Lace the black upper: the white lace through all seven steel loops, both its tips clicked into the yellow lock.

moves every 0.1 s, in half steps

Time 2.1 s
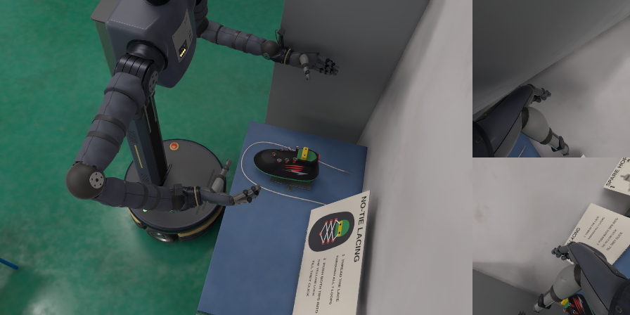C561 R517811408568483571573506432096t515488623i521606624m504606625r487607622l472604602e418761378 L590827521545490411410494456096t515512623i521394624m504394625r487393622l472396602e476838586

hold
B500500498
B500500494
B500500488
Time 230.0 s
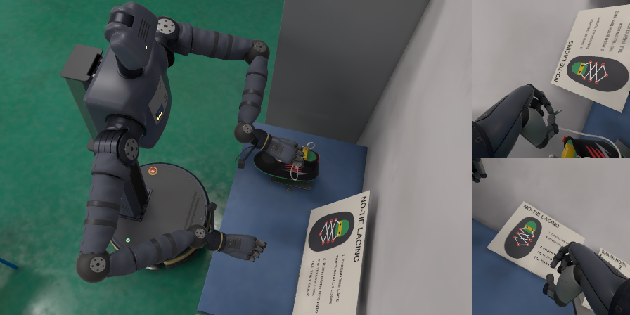C561 R531867371552586505584450479005t518533607i518561608m506544574r490540566l479539560e417812340 L569849441572568511443550566000t518463606i519448608m507456567r490458560l479459554e531815532

L515478521527510479500e506468516
L513488520530512483500
L512500522531512484500
L512510522533512485500
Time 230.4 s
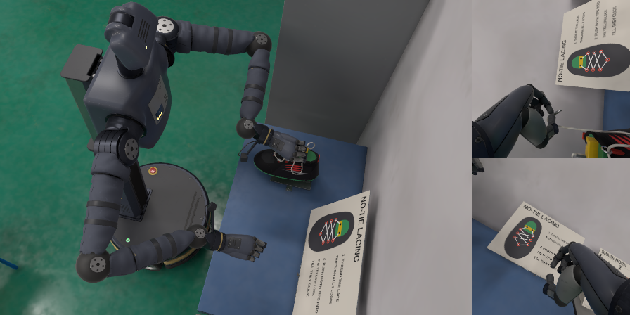C561 R531867371552586505584450479005t518533607i518561608m506544574r490540566l479539560e417812340 L572846446583554517456541580000t518463606i519448608m507456567r490458560l479459554e532809536

L510514521534512488500
L512516522534512488500e502474511
L509514523534512488500
L509514523533512490500
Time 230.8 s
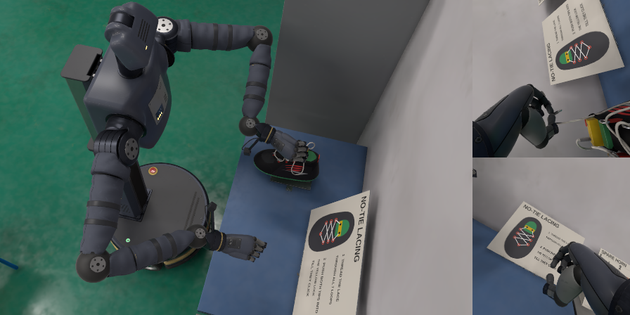C561 R531867371552586505584450479005t518533607i518561608m506544574r490540566l479539560e417812340 L575848451589540521468523592000t518463606i519448608m507456567r490458560l479459554e533804538

L511514524533512490500
L512516522533512490500
L510518518527510491500
L506520513521506492500e501490498
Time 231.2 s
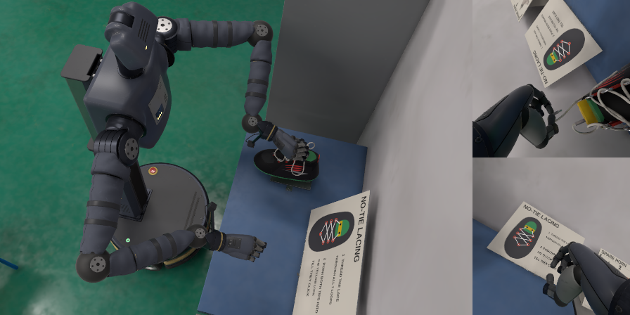C561 R531867371552586505584450479005t518533607i518561608m506544574r490540566l479539560e417812340 L578851455593528522476505597000t518463606i519448608m507456567r490458560l479459554e533801541

L502522508512504496500
L501522503504502498500
L501520503
L500516500
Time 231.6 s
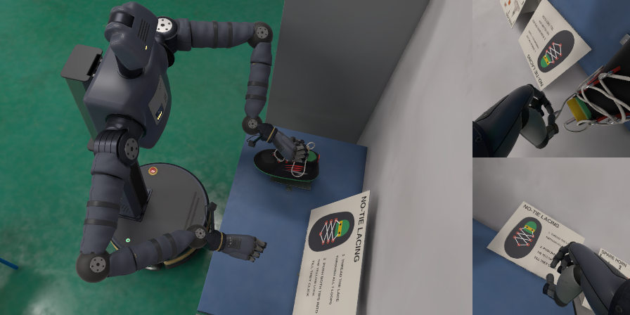C561 R531867371552586505584450479005t518533607i518561608m506544574r490540566l479539560e417812340 L578856457595524521479498598000t518463606i519448608m507456567r490458560l479459554e532802540

L500510500
L500504500
L500502500
hold
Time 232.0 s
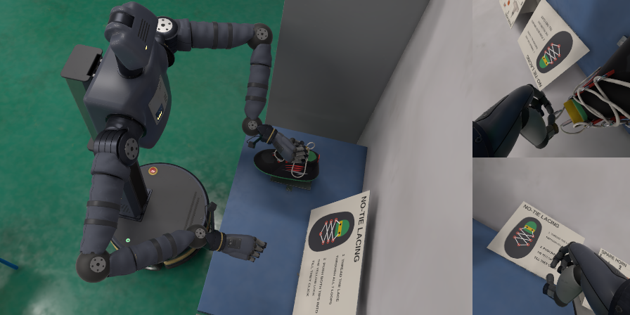C561 R531867371552586505584450479005t518533607i518561608m506544574r490540566l479539560e417812340 L578857457595524521479498598000t518463606i519448608m507456567r490458560l479459554e532803539

hold
hold
L499502502
L500506500
L500510500
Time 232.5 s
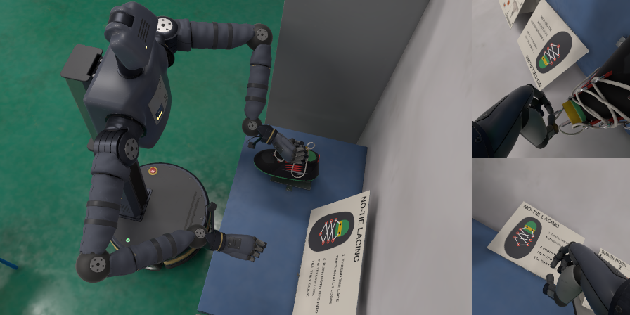C561 R531867371552586505584450479005t518533607i518561608m506544574r490540566l479539560e417812340 L578858457595524521479498598000t518463606i519448608m507456567r490458560l479459554e532804539

L500510500
L500508500
L500506500
L500504500
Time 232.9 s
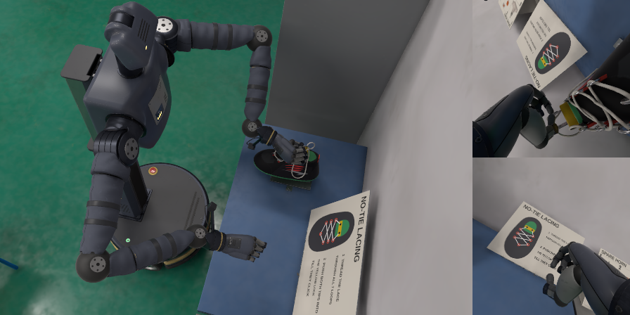C561 R531867371552585505584450479005t518533607i518561608m506544574r490540566l479539560e417812340 L578860457595524521479498598000t518463606i519448608m507456567r490458560l479459554e532805539

hold
hold
Lt501495497i501504497m500500501r500501501l500500501
Lt501491495i501507495r500500499
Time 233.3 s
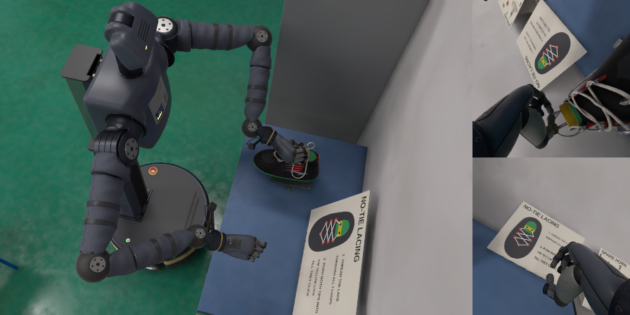C561 R531867371552586505584450479005t518533607i518561608m506544574r490540566l479539560e417812340 L578860457595524521479498598000t518463606i519448608m507456567r490459560l479459554e532805539

L500502500t502489494i502509494m500499498r500500498l500500499
Lm500500497l500499498
Lt502488493i502511493m500500497r500499497
Lt502486492i503513492m500500498l500499498
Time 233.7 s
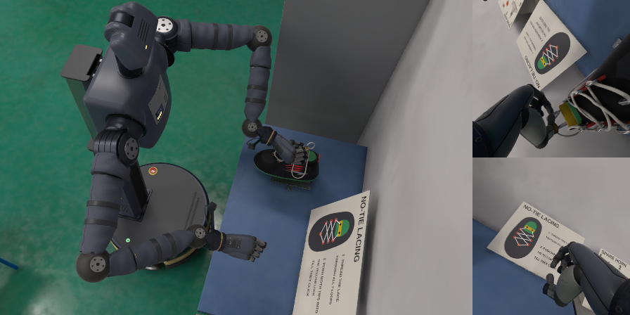C561 R531867371552586505584450479005t518533607i518561608m506544574r490540566l479539560e417812340 L578860457595524521479498598000t518463606i519448608m507456564r490458557l478459552e532805539

L500504500t502484490i503515490
L500508500t503482489i504517488m500499499
L500510500t503480487i504518486
L500512500t504478485i505520484
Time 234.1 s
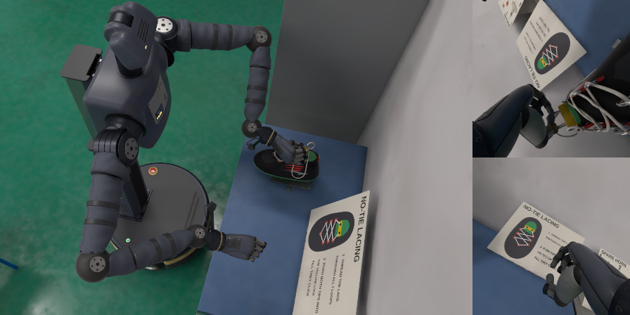C561 R531867371552585505584450479005t518533607i518561608m506544574r490540566l479539560e417812340 L578861457595523521479498598000t517462606i519448609m507455563r490457556l478458551e532806539

L502514501i505520483
L503514499
L500516500499500502500
L500518500e500504496
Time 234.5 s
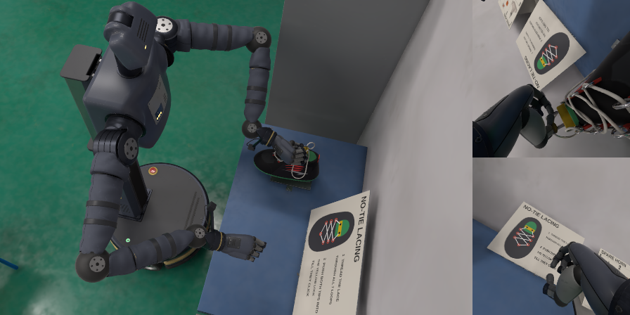C561 R531867371552585505584450479005t518533607i518561608m506544574r490540566l479539560e417812340 L578862457595524521479499598000t516462606i519448609m507455563r490457556l478458551e532807539

L500518500
L500512500
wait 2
L500510500
L500508500
L500504500
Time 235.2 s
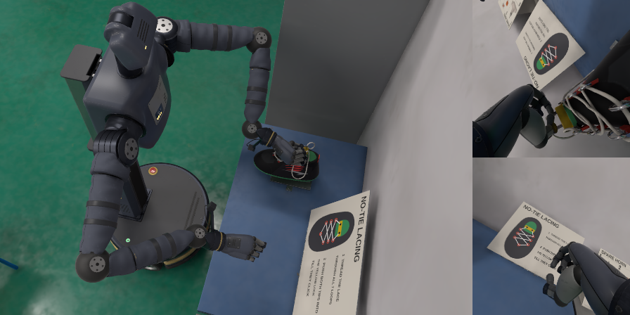C561 R531867371552585505584450479005t518533607i518561608m506544574r490540566l479539560e417812340 L579862457595524521479499598000t516462606i519448609m507455563r490457556l478458551e532807538

L500502500t504483490i504516488
Lt501494497i501506497
Lt500501500i500499500
R500500500 Lt500502500i500498500
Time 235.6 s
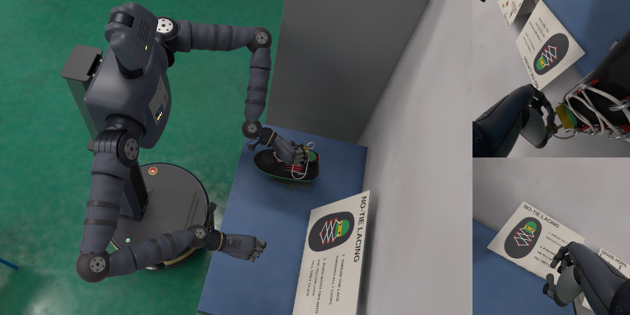C561 R531867371552585505584450479005t518533607i518561608m506544574r490540566l479539560e417812340 L578862457595524521479499598000t516462606i519448609m507455563r490457556l478458551e532806539

Lt500504500i500496500
Lt500505501i499496500
Lt501507500i499491499m500501505r500501502l501502502
Lt501503500i499493499m500501506r500502506l500501503
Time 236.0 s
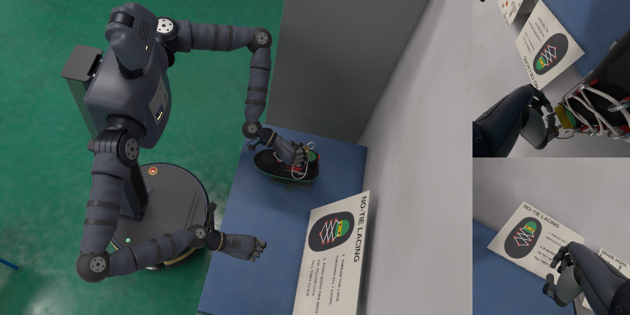C561 R531867371552586505584450479005t518533607i518561608m506544574r490540566l479539560e417812340 L579863457595524521479498598004t516468606i518442609m507455564r490458557l478459552e532807538

Lt501500500m500500506r500500505l501502506
Li500499500m499500506r500501503
Lm499501505r500500502l500500503
L494498498r500500502l500500502
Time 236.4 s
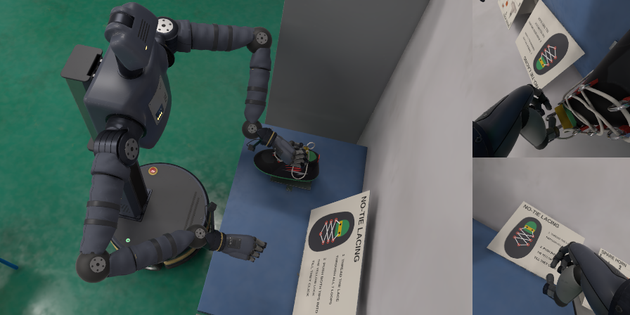C561 R531867371552586505584450479005t518533607i518561608m506544574r490540566l479539560e417812340 L579863457595524521479498598006t517468606i518438608m506456572r490459562l479460557e532807538

L487496499m500500502r500500502l500500502
L481492497r500500502
L477490495t500505500i499496500r500500502
L472482492t500507500i499494500r500500502
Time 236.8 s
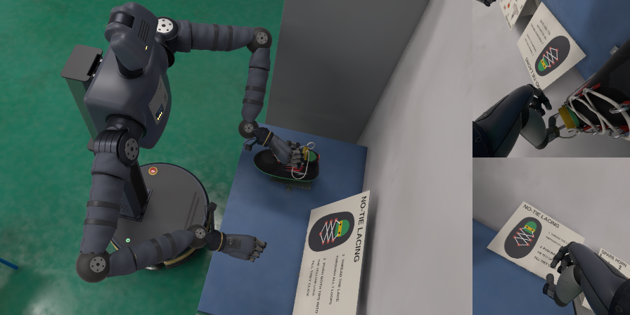C561 R531867371552586505584450479005t518533607i518561608m506544574r490540566l479539560e417812340 L575861456595524521479498598007t517469606i518437608m506456574r490459565l478461559e532807538

L469472492r500501501
L468464494r500501501e503478495
L467462500497498501500
L469464516488496504500
